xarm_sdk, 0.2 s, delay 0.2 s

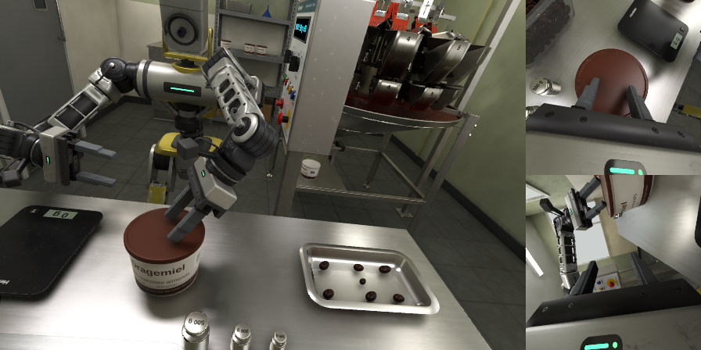R 496 -67 1032, 7 99 -14, 0 -14 -99, 59. L 632 105 1021, 21 -58 -79, -94 -34 0, 50. Camera 1008 204 1355, -86 10 -50, 2 99 15
right.set_servo_cartesian([495.9, -66.8, 1032.4, -98.0, -0.5, -3.9])
right.set_gripper_position(454)
left.set_servo_cartesian([631.9, 105.0, 1021.2, -179.8, -38.2, -70.1])
left.set_gripper_position(387)

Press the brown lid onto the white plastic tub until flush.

right.set_servo_cartesian([496.7, -66.9, 1032.0, -98.0, -0.4, -3.9])
left.set_servo_cartesian([646.4, 63.8, 1015.2, -180.1, -37.9, -69.9])
